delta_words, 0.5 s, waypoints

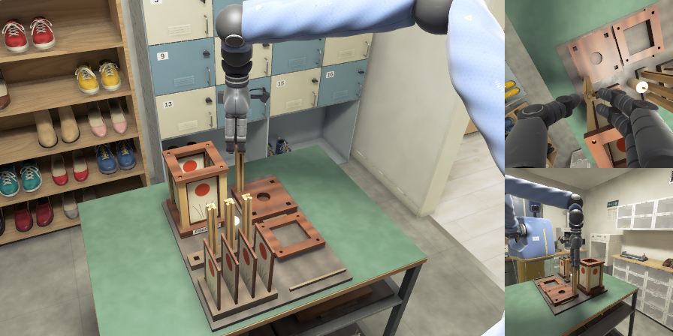R -31 670 993, 0 100 -4, -3 -4 -100, 27, tips 0 -26 177, 15 24 178, -15 23 178. Base. Camera 880, 1 61 79, 100 -2 0

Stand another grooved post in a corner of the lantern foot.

R left 22 up 44 near 88 tipaway 1 close 1t500500500i500501500m500501500 B500500500
